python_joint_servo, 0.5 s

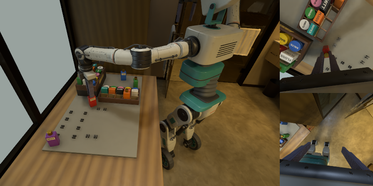R joints 152 20 -113 86 -34 99 -122, 362 -87 442, 0 0 -100, 0 -100 0, 128. L joints 66 104 -77 74 98 -82 -116, 249 713 106, 0 0 -100, -100 -7 0, 19. Torso joints 355. Base. Camera -470 880 664, 64 -47 -61, -55 -83 6
right.servo_j([2.654, 0.349, -1.977, 1.498, -0.589, 1.724, -2.133])
right.gripper.move(0.128)
left.servo_j([1.158, 1.810, -1.349, 1.284, 1.717, -1.428, -2.031])
left.gripper.move(0.019)
torso.move(0.355)
base.move(0.000, 0.000, 0.000)

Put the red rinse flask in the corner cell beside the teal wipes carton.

right.servo_j([2.654, 0.348, -1.976, 1.496, -0.589, 1.726, -2.133])
left.servo_j([1.182, 1.840, -1.185, 1.354, 1.667, -1.598, -1.496])
left.gripper.move(0.015)
